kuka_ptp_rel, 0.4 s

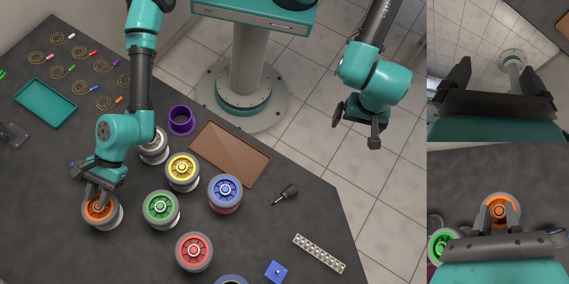R joints -3 70 50 -75 23 66, 992 -228 130, 76 -14 -63, -18 -98 0, 29. L joints 3 32 93 -24 57 11, 642 374 199, 0 0 -100, 0 -100 0, 94. Camera 1170 121 1032, -41 -10 -91, -26 97 1

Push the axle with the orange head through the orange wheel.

R: PTP_REL {A1 -1.33, A2 -12.07, A3 15.85, A4 15.81, A5 4.41, A6 -13.03}
R: GRIP(86.5)
